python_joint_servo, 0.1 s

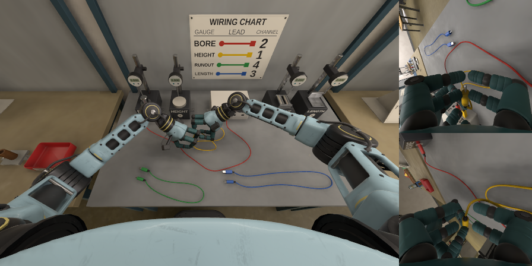R joints 59 32 -79 83 -69 57 -49, 458 18 93, -18 74 -65, -22 -68 -70, 21, tips 19 -18 109, 19 19 109, -19 19 109, -19 -19 109. L joints 32 32 -46 98 -95 78 115, 403 18 88, -22 -68 -70, 21 67 -71, 2, tips 19 11 106, 19 -8 104, -19 -12 106, -19 12 106. Torso joints 792. Base. Head 0 57. Camera 124 0 618, 54 0 -84, 0 -100 0
right.servo_j([1.027, 0.556, -1.372, 1.444, -1.198, 0.997, -0.863])
right.gripper.move(0.021)
right.move_thumb(0.019, -0.018, 0.109)
right.move_index(0.019, 0.019, 0.109)
right.move_middle(-0.019, 0.019, 0.109)
right.move_ring(-0.019, -0.019, 0.109)
left.servo_j([0.550, 0.557, -0.811, 1.714, -1.660, 1.355, 2.000])
left.gripper.move(0.002)
left.move_thumb(0.019, 0.011, 0.106)
left.move_index(0.019, -0.008, 0.104)
left.move_middle(-0.019, -0.012, 0.106)
left.move_ring(-0.019, 0.012, 0.106)
torso.move(0.792)
base.move(0.000, 0.000, 0.000)
head.move(-0.002, 0.999)

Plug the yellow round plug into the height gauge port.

right.servo_j([1.013, 0.514, -1.380, 1.407, -1.202, 0.987, -0.873])
right.gripper.move(0.010)
right.move_thumb(0.019, -0.013, 0.109)
right.move_index(0.019, 0.014, 0.109)
right.move_middle(-0.019, 0.014, 0.109)
right.move_ring(-0.019, -0.014, 0.109)
left.servo_j([0.549, 0.557, -0.811, 1.716, -1.660, 1.355, 2.000])
left.move_thumb(0.019, 0.012, 0.106)
left.move_middle(-0.019, -0.008, 0.104)
left.move_ring(-0.019, 0.008, 0.104)
head.move(-0.004, 0.998)
